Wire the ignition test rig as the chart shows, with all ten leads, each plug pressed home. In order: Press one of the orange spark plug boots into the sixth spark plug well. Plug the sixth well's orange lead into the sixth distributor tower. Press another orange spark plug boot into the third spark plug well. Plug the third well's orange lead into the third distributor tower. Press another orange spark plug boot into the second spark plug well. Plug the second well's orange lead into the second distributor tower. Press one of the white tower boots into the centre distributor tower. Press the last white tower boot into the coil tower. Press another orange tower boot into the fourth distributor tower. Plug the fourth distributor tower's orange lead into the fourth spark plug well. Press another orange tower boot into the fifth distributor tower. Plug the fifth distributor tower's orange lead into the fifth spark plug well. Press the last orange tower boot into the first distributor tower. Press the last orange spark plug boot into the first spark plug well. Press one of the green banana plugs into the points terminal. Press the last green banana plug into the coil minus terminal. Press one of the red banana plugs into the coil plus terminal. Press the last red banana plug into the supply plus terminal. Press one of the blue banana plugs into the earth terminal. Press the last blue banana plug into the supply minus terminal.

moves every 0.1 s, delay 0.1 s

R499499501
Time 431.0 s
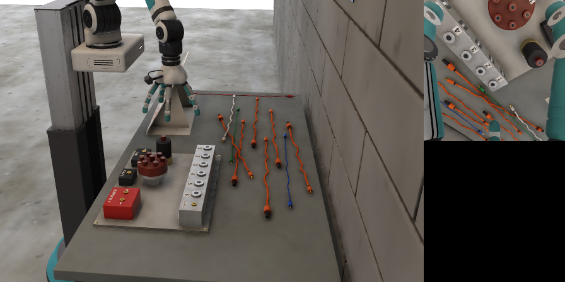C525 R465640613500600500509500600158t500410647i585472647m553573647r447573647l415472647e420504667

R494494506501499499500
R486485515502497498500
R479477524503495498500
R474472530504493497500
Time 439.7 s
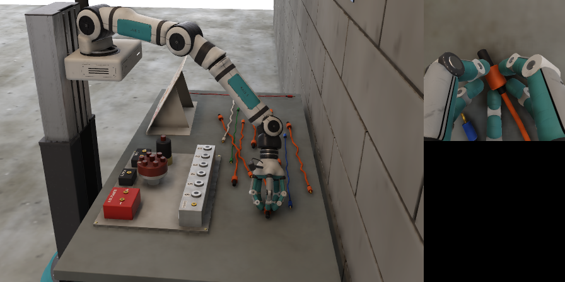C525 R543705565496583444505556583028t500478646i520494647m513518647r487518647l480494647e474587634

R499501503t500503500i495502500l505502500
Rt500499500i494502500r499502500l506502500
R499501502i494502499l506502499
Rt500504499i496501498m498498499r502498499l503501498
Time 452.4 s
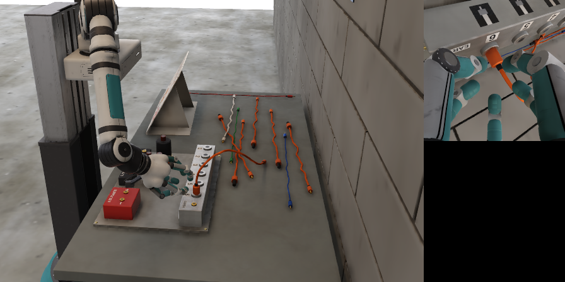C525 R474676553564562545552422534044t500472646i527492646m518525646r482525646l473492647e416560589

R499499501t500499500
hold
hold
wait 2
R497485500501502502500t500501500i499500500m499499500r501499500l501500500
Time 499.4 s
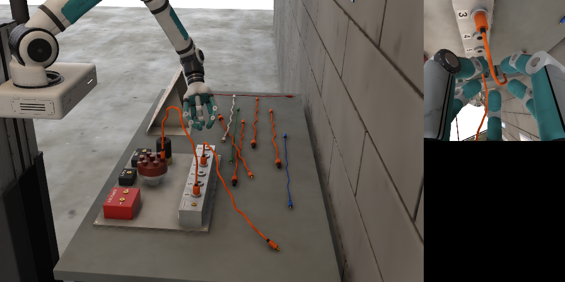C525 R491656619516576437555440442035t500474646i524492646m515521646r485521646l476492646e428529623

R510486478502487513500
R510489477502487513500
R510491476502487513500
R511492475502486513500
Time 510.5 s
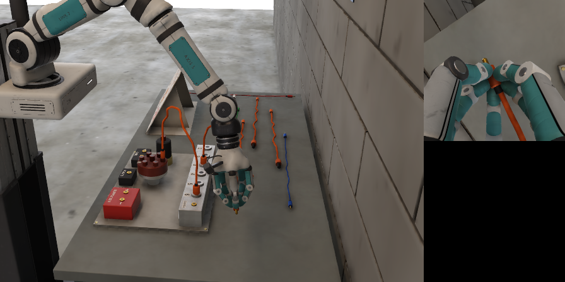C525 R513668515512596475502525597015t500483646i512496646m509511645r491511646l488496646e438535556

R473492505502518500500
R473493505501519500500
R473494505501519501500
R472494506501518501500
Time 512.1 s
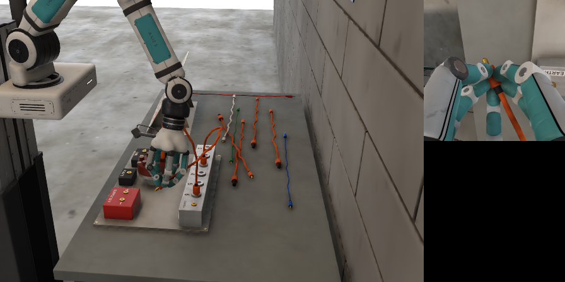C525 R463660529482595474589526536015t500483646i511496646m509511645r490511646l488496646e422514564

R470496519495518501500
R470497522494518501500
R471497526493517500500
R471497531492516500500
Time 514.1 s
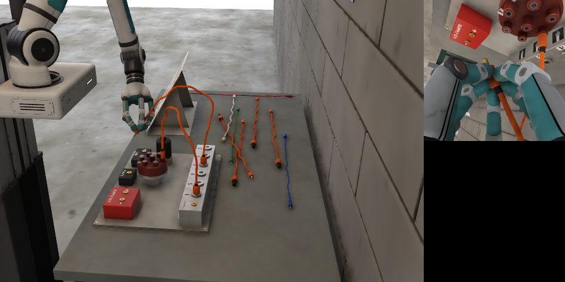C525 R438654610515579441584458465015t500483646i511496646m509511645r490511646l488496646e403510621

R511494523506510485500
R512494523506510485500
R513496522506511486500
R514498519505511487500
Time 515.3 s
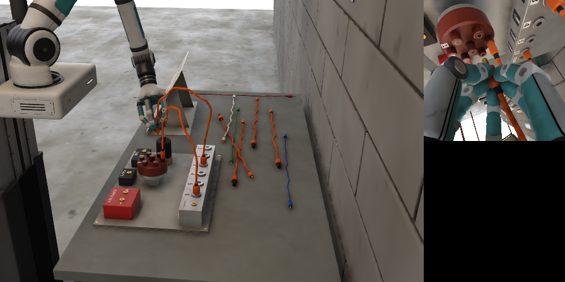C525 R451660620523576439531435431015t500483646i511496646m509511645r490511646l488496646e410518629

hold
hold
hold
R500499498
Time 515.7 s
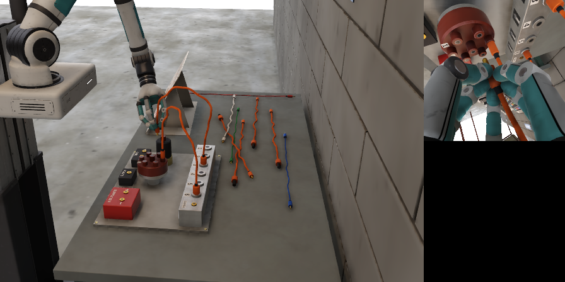C525 R450660620524576439532435431015t500483646i511496646m509511645r490511646l488496646e409518629

Rt499515491r513484488
hold
hold
R500510493499507496500
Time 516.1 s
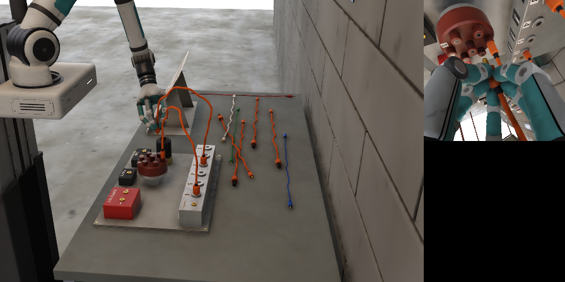C525 R451660620524576439532435431015t500483646i511496646m509511645r490512646l488496646e410518629

R502521488498513493500
R503525487497510496500
R503522489497505500500
R501513492
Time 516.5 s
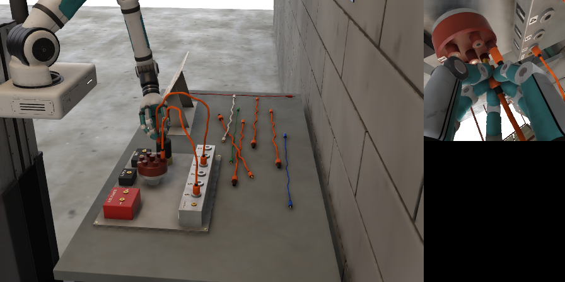C525 R452668616519572434519431430015t500483646i511496646m509511645r490512646l488496646e415525633

R499504497
hold
hold
R499499499
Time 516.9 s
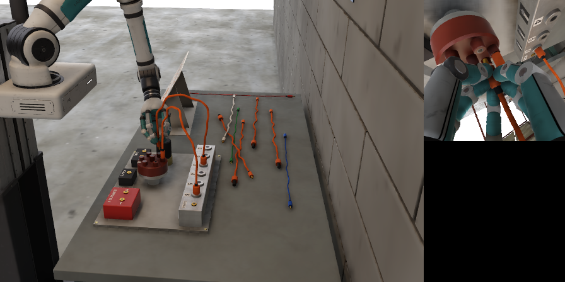C525 R452671615518572433518430431015t500483646i511496646m509511645r490512646l488496646e418529634

Rt499518488i475509480m483480482r515480484l526510480
R500503499498499501500t499525482i467512470m478473472r520473474l533512470
R500506500496498502500t499526481i466512468m478473471r521472473l534512468
R499506500497498502500t499526482m478472471
R499504499t499526482
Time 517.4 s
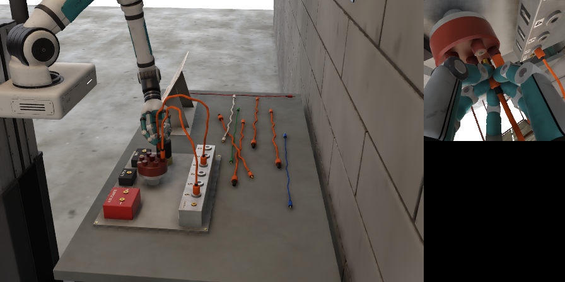C525 R452672615518570431521428434014t500483646i511496645m508511645r491511646l489496645e419532636

R499504498
R499504499
R499503499t499526481
R499503499
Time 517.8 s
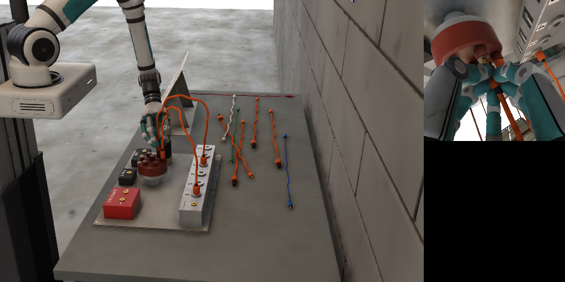C525 R452674615518570431522428434014t500483646i511496645m508511645r491511646l489496645e420533636

R499504499
R500506499
R500507499
R500507498
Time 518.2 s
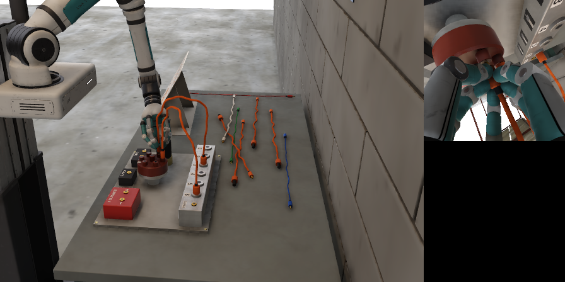C525 R452676615518569430522428434014t500484645i511497645m508511645r491512646l489496645e421535637

R500509498
R500510498i467510470m479471471r522470470l534510470
R500509498
hold
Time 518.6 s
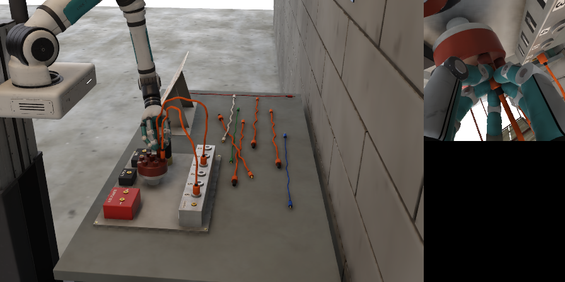C525 R452678615518569430521428434015t500484645i511497645m509512645r491512646l489497645e421536638

hold
R499502498t500513492i481506487m488483487r513483487l519506487
R499499499t500501500i499500500m500499500r500499500l501500500
R499498499t500499500i501500500m500501500r500501500l499500500
R499498499r500501500
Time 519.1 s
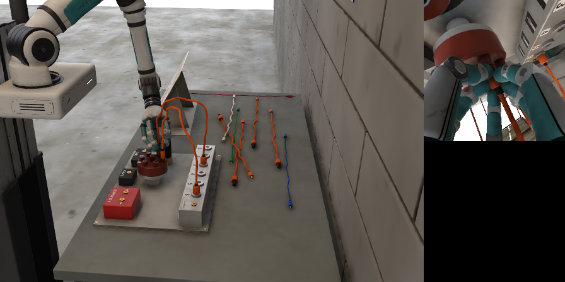C525 R452677615518569430521428434017t500484646i512496646m510513646r490513646l487496646e421536638

R498496502m500500499l500500499
R497491507t500499499i500500499m500501499r500501499l500500499
R496486512t500495500i504499499m503504500r498504499l496499499
R495484515t500494501i509497501m504506501r497506500l492497501
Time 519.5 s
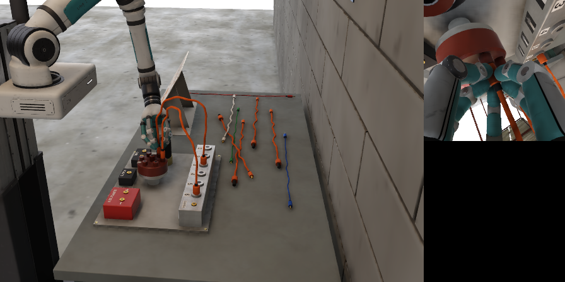C525 R452676616518570431522428434019t500483645i513496645m510514645r489515647l487496645e420534638

R494481518i509497501r497506499l492497501
R494480518m502503501r498503500
R495486512r499500501l497499501
Ri502499501r500499501
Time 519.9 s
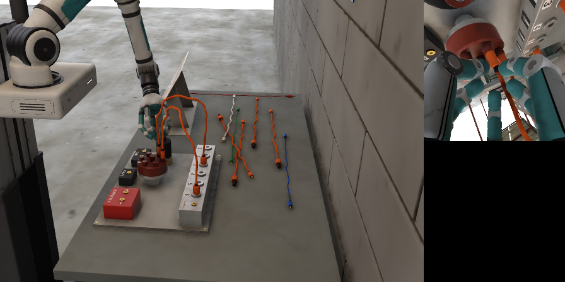C525 R449667625518570431522428434032t500477646i522494646m514519646r486520646l479493646e413529638

hold
hold
hold
hold
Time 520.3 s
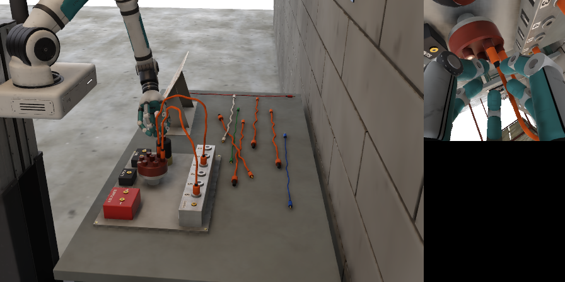C525 R449667625518570431522428434031t500477646i523493647m514519646r486519647l478493647e413529638

R499483503t500497500i502499500m501502500r499501500l498499500
R499465506t500494500i505498500m503505500r497504500l494498500
R499452503501498501500t500493500i506498500m504506500r496506500l493498500
R500448498501495502500
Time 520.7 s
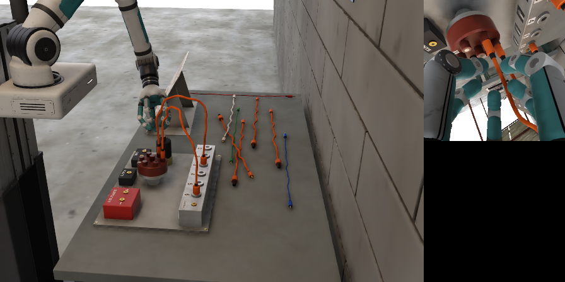C525 R449657627518570431522429434038t500473646i526492647m516522646r484521647l475492646e408520633

R502445496501491503500l497499500
R503445495501487504500r499501500
R503445494501486505500
R504445493501486505500
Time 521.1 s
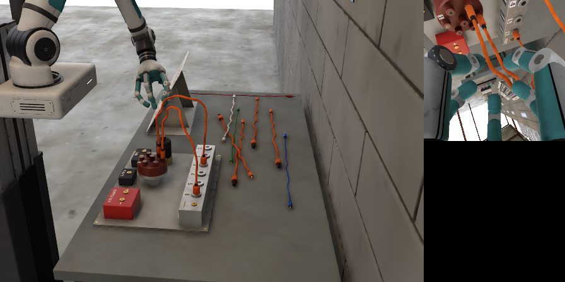C525 R450634626525573436536432436046t500469646i529491647m518525646r482525647l471491646e395504616

R505445491501486505500
R507446489501485505500
R511449485501485505500
R517454479502486505500
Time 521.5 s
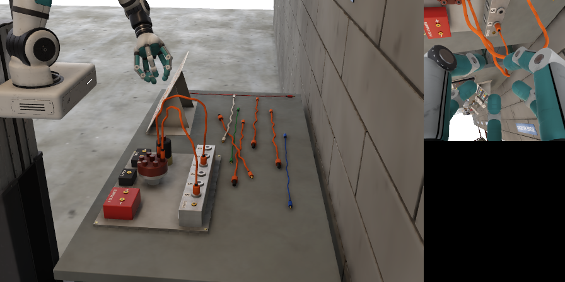C525 R454611622533577445555437445046t500469646i529491647m518525646r482525647l471491646e380495597

R525470470502486505500
R531486463501486505500
R532492463500488504500
R528491468501492502500
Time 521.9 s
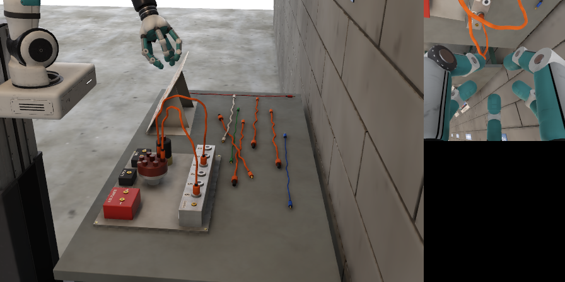C525 R465600609537581454570443456046t500469646i529491647m518525646r482525647l470491646e373494587

R516494481501496500500
R505497493500498500500
hold
R499500499
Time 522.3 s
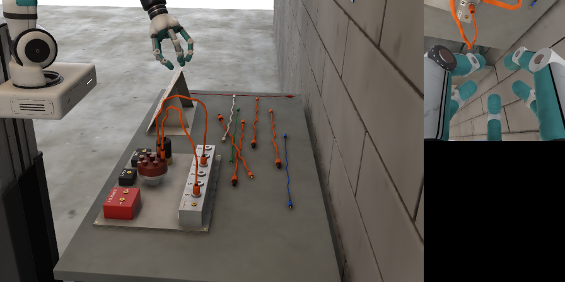C525 R471598603538582457573445460046t500469646i529491647m518525646r482525647l470491646e372493585

hold
hold
hold
hold
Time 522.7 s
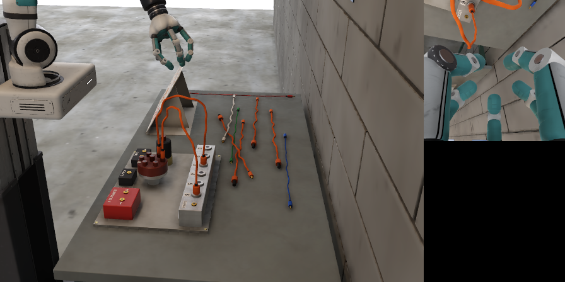C525 R471598603538582457573445460046t500469646i529491647m518525646r482525647l470491646e372493585

R499500499
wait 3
B500502500
B501507500
B502513500
B503521500
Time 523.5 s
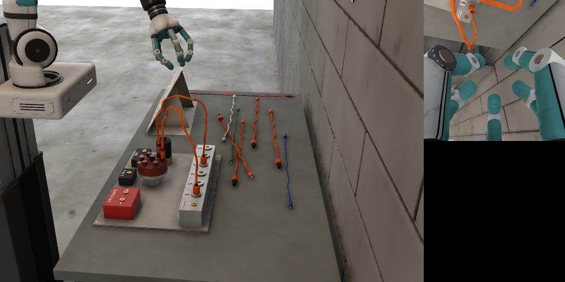C525 R471598604538582457573445460046t500469646i529491647m518525646r482525647l470491646e373493587

B504528500
B505535500
B505541500
B506546500
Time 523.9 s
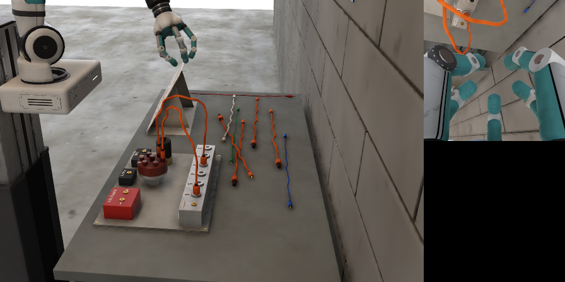C525 R474598615538582457573445460046t500469646i529491647m518525646r482525647l470491646e375493598

B507551500
B507556500
B508560500
B508563500
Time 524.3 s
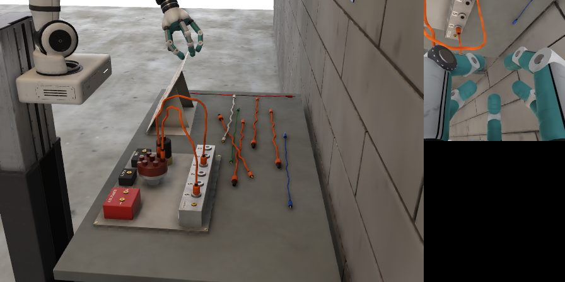C525 R479598640538582457573445460046t500469646i529491647m518525646r482525647l470491646e381493626

B509565500
B509566500
B509567500
B509568500
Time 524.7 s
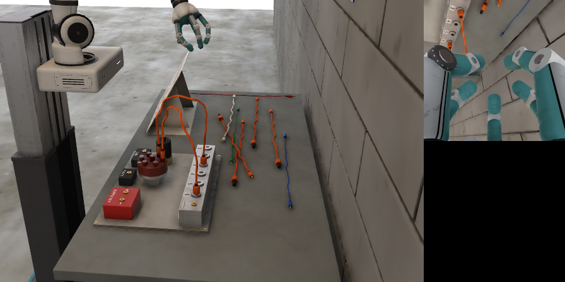C525 R486598668538582457573445460046t500469646i529491647m518525646r482525647l470491646e388493654

B509567500
B508565500
B508562500
B508559500
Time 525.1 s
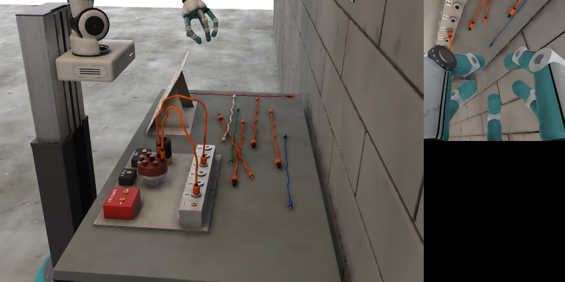C525 R491598693538582457573445460046t500469646i529491647m518525646r482525647l470491646e392493675

B508555500
B507551500
B506546500
R499499498 B505540500
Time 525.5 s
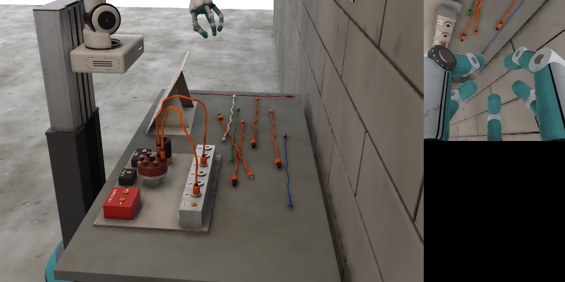C525 R497598716538582457573445460046t500469646i529491647m518525646r482525647l470491646e398493699

B504534500
B504528500
B503521500
B502513500
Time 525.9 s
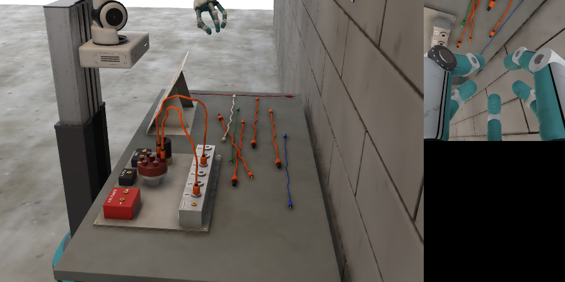C525 R500598731538582457573444460046t500469646i529491647m518525646r482525647l470491646e401493714

B501506500
hold
hold
hold
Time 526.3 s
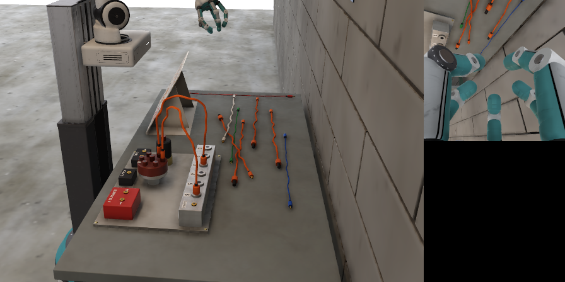C525 R501598735538582457573445460046t500469646i529491647m518525646r482525647l470491646e402493717

hold
hold
hold
hold
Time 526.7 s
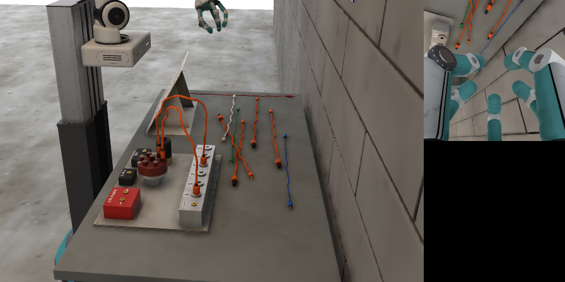C525 R501598735538582457573444460046t500469646i529491647m518525646r482525647l470491646e402493718

R505510493499494504500
R510521488497488509500
R513525485496486511500
R513525486497486511500
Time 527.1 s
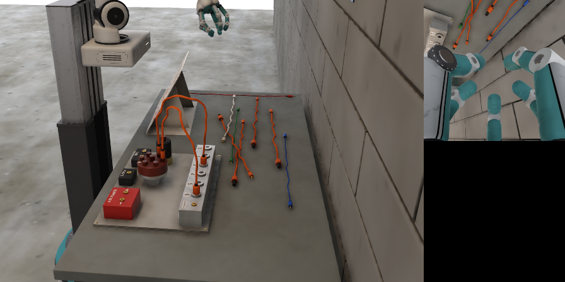C525 R503603733537583458580449468046t500469646i529491647m518525646r482525647l470491646e405494719

R512525486497485512500
R511524486496485512500
R512524486496485511500
R512524486497485511500
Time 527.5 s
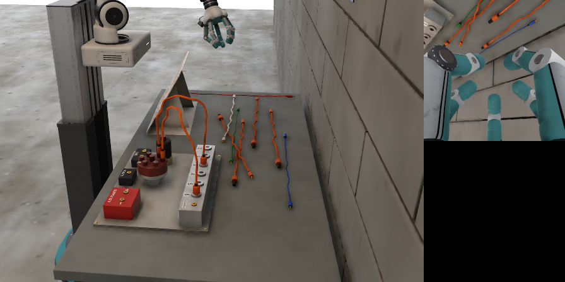C525 R509615726530587461593465492046t500469646i529491647m518525646r482525647l470491646e419496723

R512525486497486511500
R512524486497486511500
R512524487497485511500
R512524487496485511500
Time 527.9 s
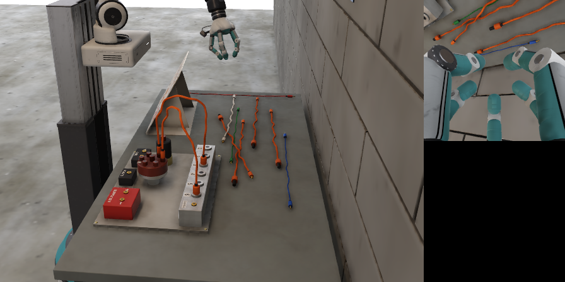C525 R514625722523590462597480511046t500469646i529491647m518525646r482525647l470491646e428499724

R512525486496485510500
R511525486497485510500
R511524486497486511500
R511524487496486511500
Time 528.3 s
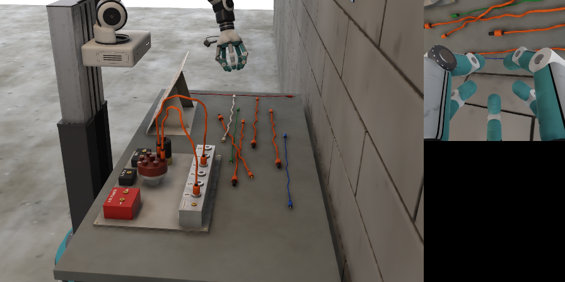C525 R520636716517591462594497534046t500469646i529491647m518525646r482525647l470491646e441505725

R512525487496485511500
R512525487497485511500
R512524487497485511500
R511524487496485511500
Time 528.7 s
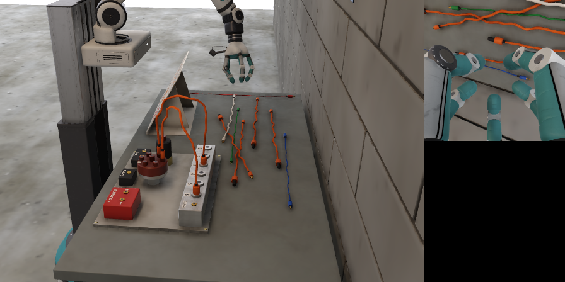C525 R525647711509591460583515553046t500469646i529491647m518525646r482525647l470491646e453513724

R511525487496485511500
R512525487496486510500
R512525487497486510500
R511525487497485511500
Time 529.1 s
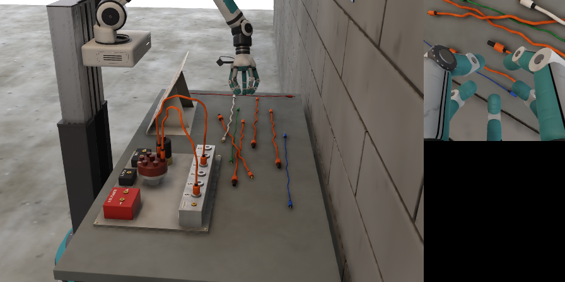C525 R531659705503590456566531569046t500469646i529491647m518525646r482525647l470491646e464523724

R511525487496485511500
R511525487496485511500
R510525488496485511500
R510526489497486511500
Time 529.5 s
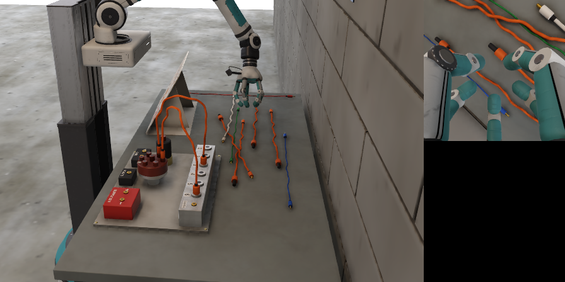C525 R536670700498587452543545579046t500469646i529491647m518525646r482525647l470491646e473536723

R510527489497486510500
R509528490496486510500
R506530493497489508500
R503529496498492505500
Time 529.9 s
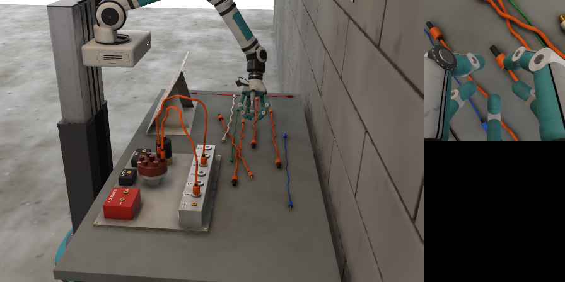C525 R541684695494584445514555582046t500469646i529491647m518525646r482525647l470491646e481553723

R500518497
R499506499
hold
hold
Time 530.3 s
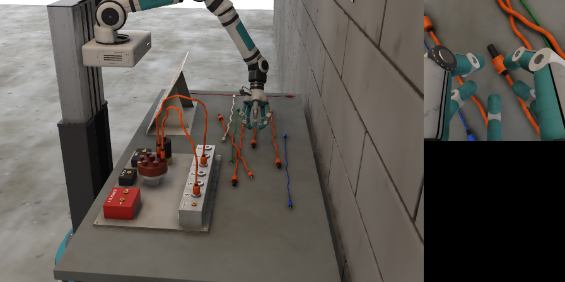C525 R541690694494583444509556582046t500469646i529491647m518525646r482525647l470491646e483557723

R499499499
hold
R499498499
hold
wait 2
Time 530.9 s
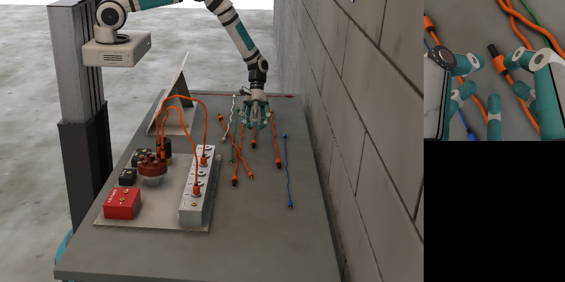C525 R541690694494583444509556582046t500469646i529491647m518525646r482525647l470491646e483557723

R498512493500499500500
R497525486
R496527485501499500500
R497520488
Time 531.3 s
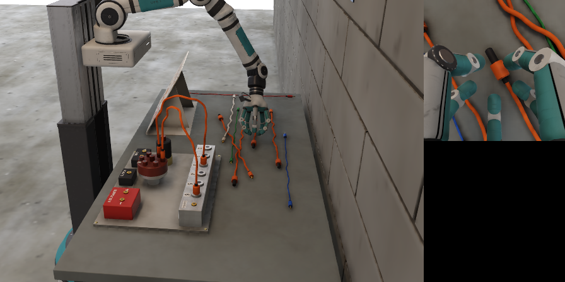C525 R541698690494583444508556583046t500469646i529491647m518525646r482525647l470491646e485563721

R498513493
R499509498
R499507499
R499504499
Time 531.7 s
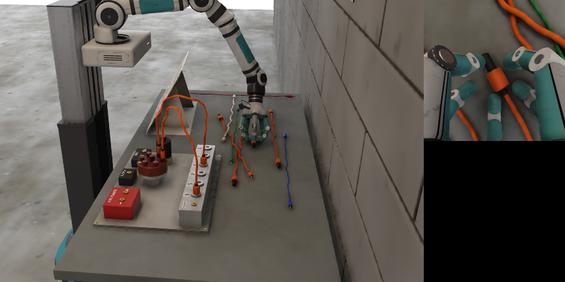C525 R541703689495583445507556583046t500469646i529491647m518525646r482525647l470491646e485567720

R499501499
Rt500501500i498501500m499499500r501499500l501500500
R499501500t500504500i495502500m497497500r503496500l505501500
R499501501
R499501501t500504500i495501499m498497500r503497500l505502500
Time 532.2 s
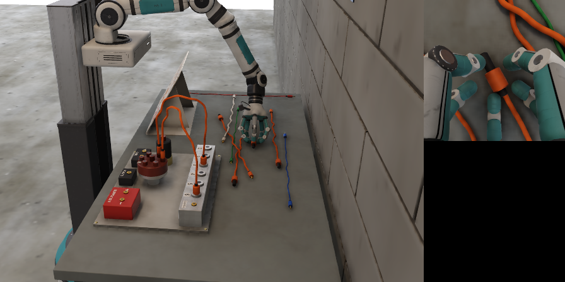C525 R541704689495583445508556583040t500471646i526492647m517523646r483522646l473491647e485568720

R499501501t500504500i495501499m498497500r503497500l505502500
R499501501t500504500i495501500m498497500r503497500l505502500
R499501501t500504501m498498501r503497501l505502500
R499501501t500504501i496501501m498498501r503497501l505502500
